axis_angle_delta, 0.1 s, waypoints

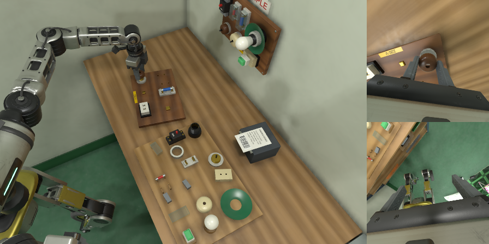R 352 -197 331, 0 0 -100, 0 -100 0, 110. L 295 628 65, 0 0 -100, 21 98 0, 41. Base. Camera 576 -224 933, -6 57 -82, 100 9 -1

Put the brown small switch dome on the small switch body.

right position: 0.0 0.0 0.0
left position: 0.0 0.0 -0.3; rotation: -0.36 -0.20 -0.91 0.7; gripper: 3.9
